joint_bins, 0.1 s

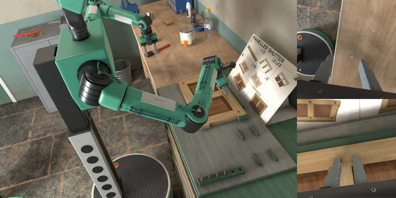R joints 59 17 -71 82 42 -83 59, 681 -34 948, 35 1 -94, 1 -100 -1, 22. L joints 86 89 -102 131 -101 77 -47, 374 422 1028, 1 0 -100, 100 1 1, 50. Torso joints 765. Base. Camera 216 -1058 1870, 4 77 -64, 97 -19 -18

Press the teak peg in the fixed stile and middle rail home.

129 127 129 130 128 125 129 52 128 129 128 129 128 128 128 115 128 128 128 128
